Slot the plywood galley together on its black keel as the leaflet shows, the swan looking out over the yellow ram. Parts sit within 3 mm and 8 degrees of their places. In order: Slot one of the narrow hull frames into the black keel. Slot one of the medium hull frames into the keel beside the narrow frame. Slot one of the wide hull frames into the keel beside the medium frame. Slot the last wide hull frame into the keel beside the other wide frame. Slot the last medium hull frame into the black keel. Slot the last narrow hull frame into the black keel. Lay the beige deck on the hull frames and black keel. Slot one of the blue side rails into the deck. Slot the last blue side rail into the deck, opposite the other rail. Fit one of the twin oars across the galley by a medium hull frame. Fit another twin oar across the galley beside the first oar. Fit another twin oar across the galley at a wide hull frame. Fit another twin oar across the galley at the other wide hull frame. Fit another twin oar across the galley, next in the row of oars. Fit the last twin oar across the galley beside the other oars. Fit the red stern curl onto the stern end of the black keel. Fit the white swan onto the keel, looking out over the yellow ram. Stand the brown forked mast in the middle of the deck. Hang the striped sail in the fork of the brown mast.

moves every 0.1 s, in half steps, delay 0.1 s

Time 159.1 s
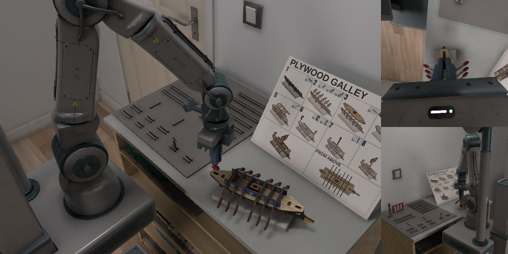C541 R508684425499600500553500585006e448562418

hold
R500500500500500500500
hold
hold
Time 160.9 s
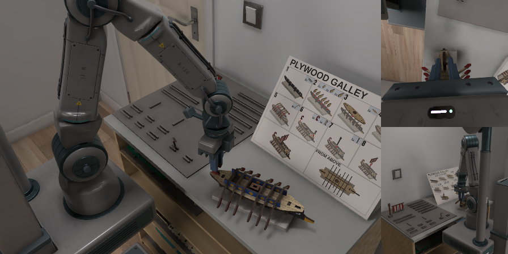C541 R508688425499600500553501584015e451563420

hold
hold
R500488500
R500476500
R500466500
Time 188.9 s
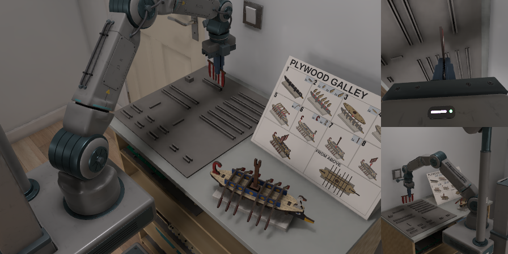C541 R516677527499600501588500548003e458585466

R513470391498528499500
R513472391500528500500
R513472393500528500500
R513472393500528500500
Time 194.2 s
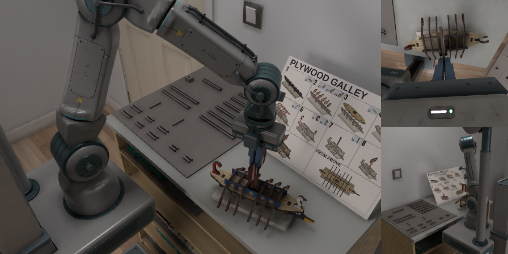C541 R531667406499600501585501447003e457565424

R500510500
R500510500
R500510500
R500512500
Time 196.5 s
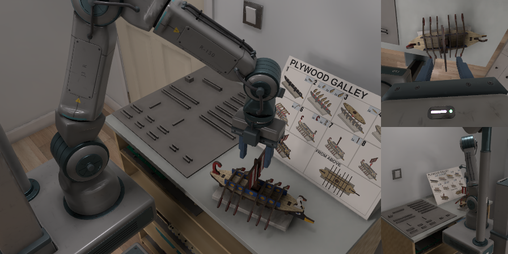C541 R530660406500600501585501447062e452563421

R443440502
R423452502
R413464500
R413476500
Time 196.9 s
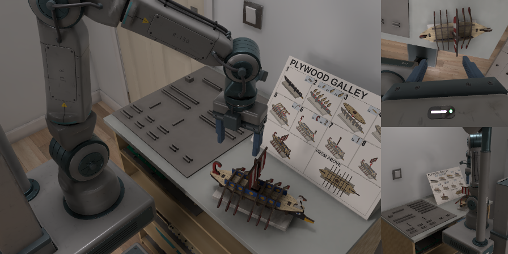C541 R516650407500600501585501447080e434559409

R419484501
R438490502
R458494502
R480498502
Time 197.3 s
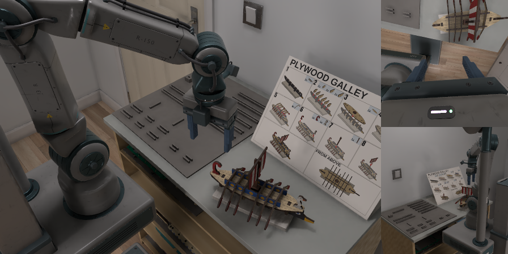C541 R502648407500600501585500447080e420559396

hold
hold
hold
hold
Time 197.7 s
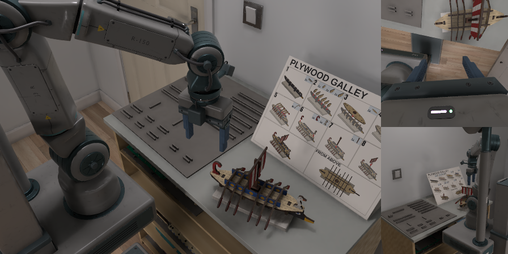C541 R501648407499600501585501447080e419559396

hold
hold
hold
hold
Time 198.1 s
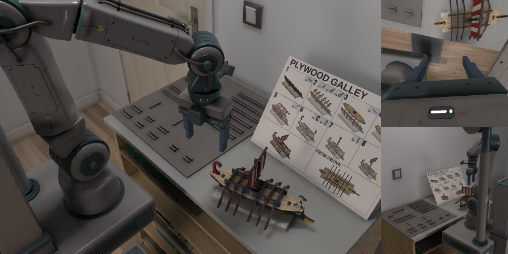C541 R501648407499600501585501447080e420559396

hold
hold
hold
hold
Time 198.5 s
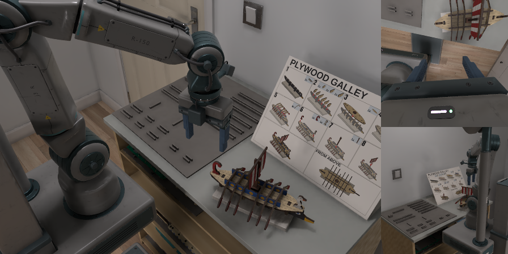C541 R501648407499600501585501447080e420559396

done
